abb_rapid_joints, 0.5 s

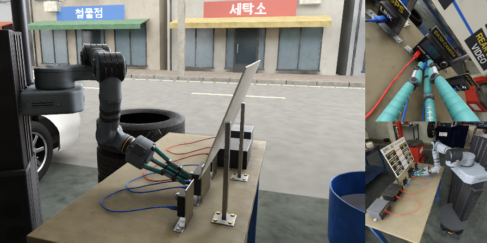R joints -14 99 86 119 -14 -100 101, 449 -338 48, 74 -53 -42, 34 -24 91, 14. Torso joints 856. Base. Camera 154 -1252 461, 29 93 -23, 95 -30 1
MoveAbsJ [-13.8,99.2,86.5,119.0,-13.9,-99.7,101.2], vmax, fine, tool0;
g_MoveTo 14.2;
Set_torso [856.0];
Set_base [0.0,0.0,0.0];

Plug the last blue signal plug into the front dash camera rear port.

MoveAbsJ [-14.1,97.2,86.2,117.3,-12.4,-98.7,102.8], vmax, fine, tool0;
g_MoveTo 0.3;
Set_base [0.1,0.0,0.0];
